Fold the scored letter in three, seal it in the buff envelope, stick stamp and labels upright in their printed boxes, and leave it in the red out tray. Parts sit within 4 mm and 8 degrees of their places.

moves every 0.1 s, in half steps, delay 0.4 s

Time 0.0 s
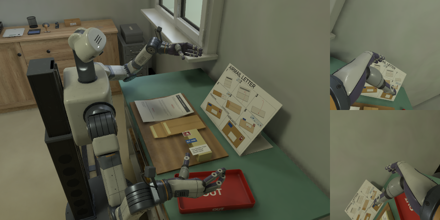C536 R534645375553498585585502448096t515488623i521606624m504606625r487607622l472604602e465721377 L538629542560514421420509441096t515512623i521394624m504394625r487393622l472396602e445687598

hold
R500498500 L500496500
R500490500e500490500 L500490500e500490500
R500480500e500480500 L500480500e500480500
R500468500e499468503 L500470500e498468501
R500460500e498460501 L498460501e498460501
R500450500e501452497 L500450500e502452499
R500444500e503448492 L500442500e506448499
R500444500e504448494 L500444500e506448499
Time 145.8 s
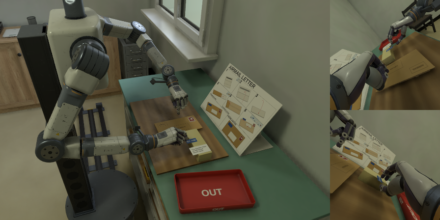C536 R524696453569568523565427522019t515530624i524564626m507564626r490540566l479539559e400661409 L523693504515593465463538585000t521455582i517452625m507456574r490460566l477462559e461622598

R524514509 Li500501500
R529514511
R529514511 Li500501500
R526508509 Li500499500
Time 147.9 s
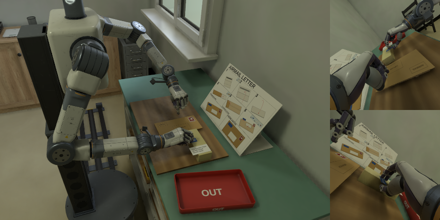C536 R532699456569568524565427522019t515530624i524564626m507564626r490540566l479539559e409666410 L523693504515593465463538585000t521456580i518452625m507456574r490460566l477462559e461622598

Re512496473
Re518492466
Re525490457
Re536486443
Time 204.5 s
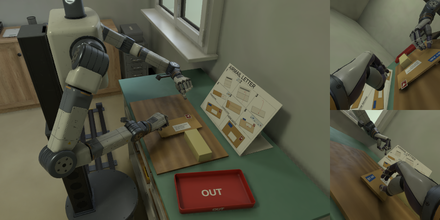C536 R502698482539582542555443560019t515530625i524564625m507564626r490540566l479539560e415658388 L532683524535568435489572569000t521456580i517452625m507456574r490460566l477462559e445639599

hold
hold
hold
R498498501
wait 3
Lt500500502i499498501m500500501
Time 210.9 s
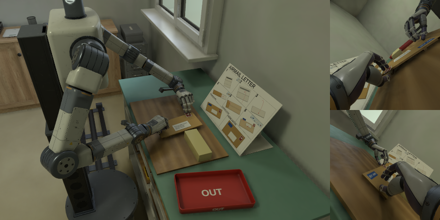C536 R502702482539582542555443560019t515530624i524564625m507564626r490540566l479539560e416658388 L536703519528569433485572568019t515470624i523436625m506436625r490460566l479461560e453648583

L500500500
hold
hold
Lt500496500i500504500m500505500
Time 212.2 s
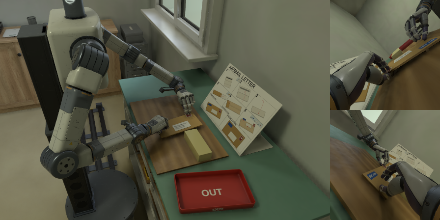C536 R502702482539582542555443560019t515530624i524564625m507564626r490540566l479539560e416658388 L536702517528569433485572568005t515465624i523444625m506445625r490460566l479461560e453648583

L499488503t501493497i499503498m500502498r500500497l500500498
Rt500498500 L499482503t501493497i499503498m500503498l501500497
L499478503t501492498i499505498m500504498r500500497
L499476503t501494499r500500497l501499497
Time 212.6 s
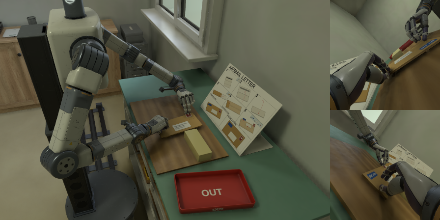C536 R502702482539582542555443560018t515530625i524564625m507564626r490540566l479539560e416658388 L536701517528569433485572568001t515464625i524447626m506448626r490460566l479461560e453647584

Rt500498500 L499476503m499504498r500500497
Rt500498500 L501476502r500500497l500500498
L501478502r500500497l500500498
L501480502l500500498
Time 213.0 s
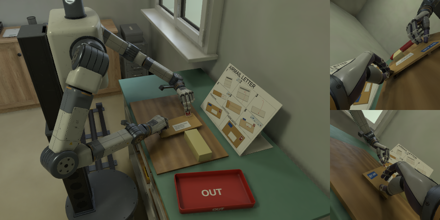C536 R502702482539582542555443560018t515531625i524564625m507564626r490540566l479539560e416658388 L536698518528569433485572568000t515461623i524448625m507448625r490460563l479461557e452646586

L498488501
L500492500r500499498l500499498
hold
hold
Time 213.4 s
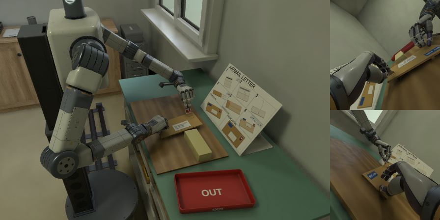C536 R502702482539582542555443560019t515529624i524564625m507564626r490540566l479539560e416658388 L536693518528569434485572568000t515460624i524449625m506448625r490460560l479460554e452644589

Lr499499499l500499499
Rt500501500
hold
Lr500498499
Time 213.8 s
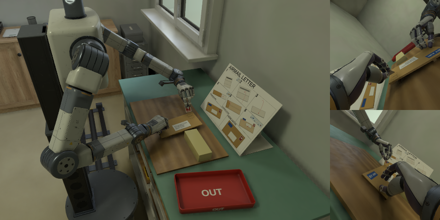C536 R502702482539582542555443560020t515529624i524564625m507564626r490540566l479539560e416658388 L536692519528569434485572568000t515460624i524449625m506448625r491459557l478459552e451643591

R500498500
hold
R500498500t500499500
R500498500
R500496500
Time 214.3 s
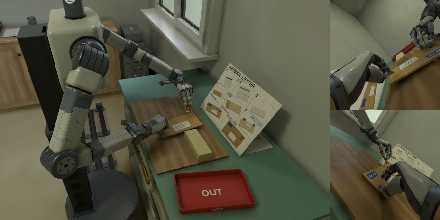C536 R502702482539582542555443560019t515530624i524564625m507564626r490540566l479539560e416658388 L536692519528569433485572568000t515460624i524449625m506448625r490458556l478458551e451643590

R500494500
R500490500
R501484502 L502502495499498503500
R503478501 L506506489500496504500
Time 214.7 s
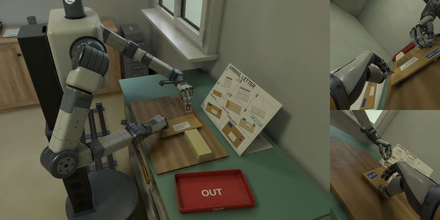C536 R502702482539582542555443560019t515530624i524564625m507564626r490540566l479539560e416658388 L536692519528569433485572568000t515460624i524449625m506448625r490457556l478458551e451643590

R519476505503502507500 L510510483501496506500
R550478511507506517500 L513512479501494506500
R580480518513510525500e562542532 L513512479501494508500
R595484522515514530500e577546541 L513512479501494508500
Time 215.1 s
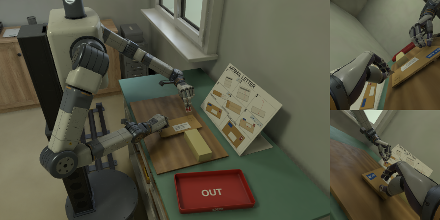C536 R502700482539582542555443560019t515529624i524564625m507564626r490540566l479539560e416658388 L536692518528569433484572568000t515460624i524449625m506448625r490457556l478458551e451643590

R597488523517514534500e580544548 L514510481501496508500
R594492525514512533500 L512510482501496506500
R582496528513512529500 L508514488502496504500
R575500531511512526500 L503514492501498502500
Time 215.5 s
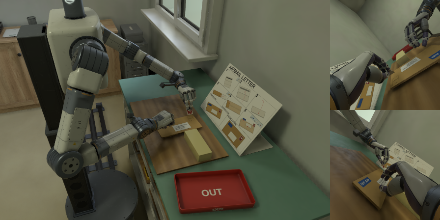C536 R510696484532583545563446556019t515529624i524564625m507564626r490540566l479539560e421662392 L538694515528570435478571567000t515460624i524449625m506449625r490457556l478458551e453644588

R568506531513510525500 L501512497
R569508533513510525500 L500508500
R564508531510510524500 L500502500
R562506532510510522500
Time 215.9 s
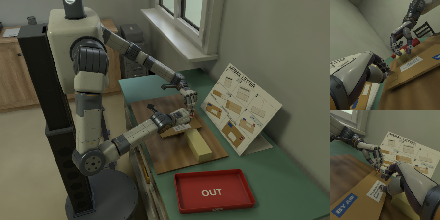C536 R528694489518584551578456545019t515529624i524564625m507564626r490540566l479539560e437670402 L540696511526572436473569567000t515460624i524449625m506449625r490457556l478458551e455645585

R550506524508508518500
R531504515505504511500
hold
R503500501 Lt500494498
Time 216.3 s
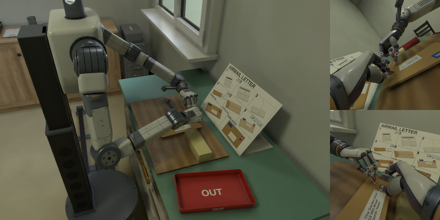C536 R541695496507582557587467536019t515529624i524564625m507564626r490540566l479539560e449673412 L540698511526572436473569567000t515460624i524449625m506449625r490457556l478458551e455646584

hold
hold
hold
Rt504502500i500505501m500501500
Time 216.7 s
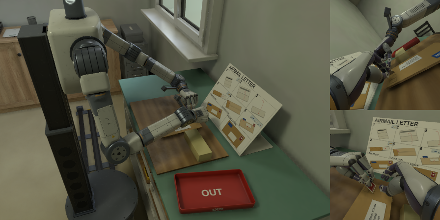C536 R548696499502580560591474532019t515529624i524564625m507564626r490540566l479539560e456674418 L540698511526572436473569567000t515460624i524449625m506449625r490457556l478458551e455646584

Rt527513497i502526501m500515504r500499505l500500501
Rt546532485i503555491m500537504r498509534l499500516
Rt546548469i502562480m499565493r494551554l492521540
Rt522556458i500547477m498571476r492596531l483564537
Rt497552459i499525483m498548477r493595498l480578512 Lm501501500
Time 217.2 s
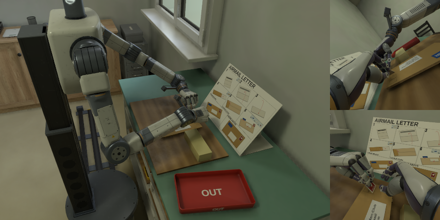C536 R548696500502580560591474532020t516530624i524564626m507564626r490540566l479539560e456674418 L540698511526572436473569567000t515460624i524449625m506448625r490457556l478458551e455646584

Rt488529477m498522484r498559477l486562487
Rt493510491i499500501m499504496l496523488
Rt498493506i494480515m499480512r501497503l500506495 Lm499504498
Rt494478513i491448525m499433517r503450522l502484510
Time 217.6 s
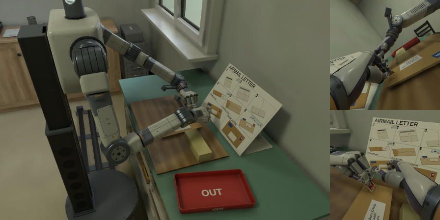C536 R548696499502580560591474532039t569574598i527629610m506627622r484586621l473559600e456674418 L540698511526572436473569567000t515461624i524449625m506449625r490457556l478458551e455646584

Rt483464512i492423519m501403485r506408502l510443510
Rt470455501i498430506m502420458r507408463l517423482
Rt473463494i500458497m503460455r505446446l515440460
Rt481477494i501484497l510476461
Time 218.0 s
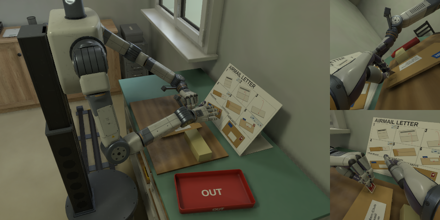C536 R548696500502580560591474532023t558601577i524633608m504645610r482643600l459618590e456674418 L540698511526572436473569567000t515461624i524449625m507449625r490457556l478458551e455646584

Rt492491497m500498493
Rt495496498m500500495r500500497l501500495
R498502501 L500504500500496500500
R493504503t498498499i500498499 L502508499500492500500
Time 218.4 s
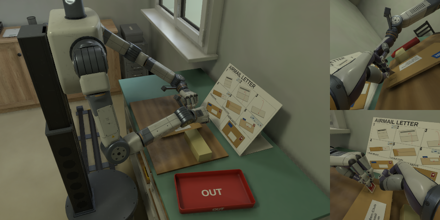C536 R548696500502580560591474532000t532556585i517553626m506545584r490541580l474541579e456674418 L540698511526572436473569567000t515461624i524449625m506449625r490457556l478458551e455646584

R487506506501502502500t499499499 L501512497500490500500
R486506508 L501510497500492500500
R488506507i500499500 L500510500
R488506507i500500501 L499508503
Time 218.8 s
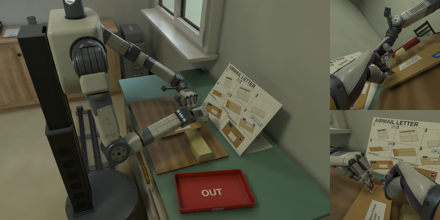C536 R548696500502580560591474532000t522545581i517550625m506543575r490540567l478538560e456674418 L540698511526572436473569567000t515461624i524449625m506449625r490457556l478458551e455646584

R488506507 L498506505
R488506507 L498506505
R488506507e497498493 L498506505
R490508507e500496485 L498506505
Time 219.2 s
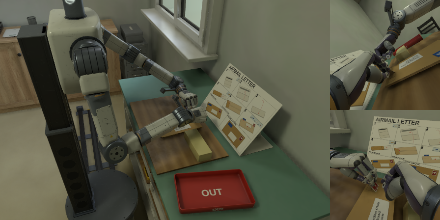C536 R545697501502580560592474531000t521544580i517548625m506543574r490540567l478538560e453674419 L540700511530572438469569565000t515461624i524449625m506449625r490457556l478458551e453648584

R493508503e501496487 L498506505
R493510503e498500494 L500508504
R495512504e497502499 L500508504
R498512505e499502503 L500508504t501492497i499504499m500505497
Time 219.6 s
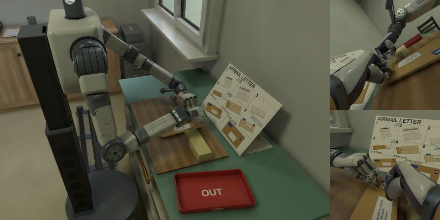C536 R543698502502580560592474531000t521544580i517547624m506543574r490540567l478538560e452675420 L540701512530572438469569565000t515461624i524449625m506449625r490457556l478458551e453648583

R500510504e499500503 L499506503
Re498500501
R500502500
hold
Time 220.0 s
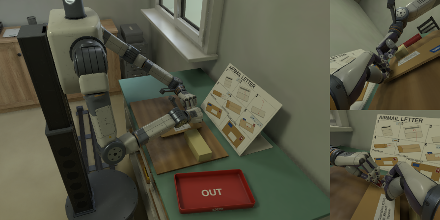C536 R541701503502580560592474531000t521544580i517547624m506543574r490540567l478538560e452674418 L540703513530572438469569565000t515461624i524449625m506449625r490457556l478458551e453649583

hold
L500500500
L500498500
hold
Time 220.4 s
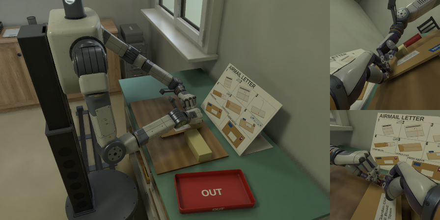C536 R541702504502580560592474531000t521544580i517547624m506543574r490540567l478538560e452674418 L540703513530572438469569565000t515462624i524449625m507449625r490457556l478458551e453649583

L501498497
L501502497
L502504499
hold
hold
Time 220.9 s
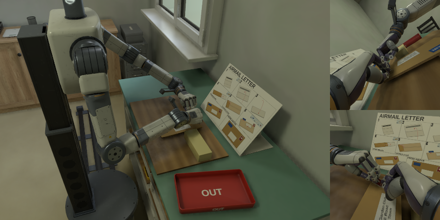C536 R541702504502580560592474531000t521544580i517547624m506543574r490540567l478538560e452674418 L539703513530572438469569565000t515462624i524449625m507449625r490457556l478458551e453648583

hold
R500504504 L500502500t502491498i499503499m499504499
R497508508 L499502503
R497510508
